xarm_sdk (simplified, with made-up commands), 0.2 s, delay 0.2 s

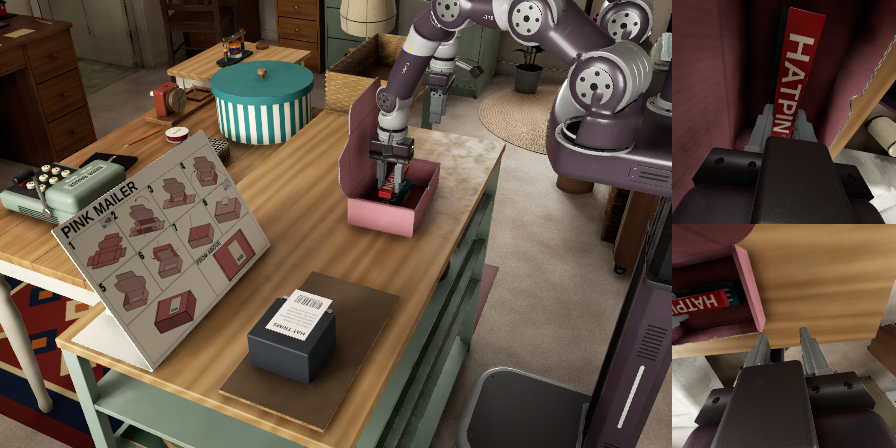R 443 -183 1041, 1 0 -100, 7 -100 0, 44. L 486 38 940, 0 0 -100, -100 -6 0, 31. Base. Camera 57 1255 1689, 35 -75 -56, -91 -42 0
right.set_servo_cartesian([443.4, -183.3, 1041.4, 179.8, -0.8, 4.2])
right.set_gripper_position(399)
left.set_servo_cartesian([485.6, 38.4, 940.5, -179.9, 0.2, -86.7])
left.set_gripper_position(280)
base.move(0.0, 0.0, 0.0)

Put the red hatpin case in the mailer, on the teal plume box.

right.set_servo_cartesian([443.5, -183.3, 1041.4, 179.8, -0.8, 4.2])
left.set_servo_cartesian([485.9, 37.8, 908.3, -179.7, 0.1, -87.2])
left.set_gripper_position(250)
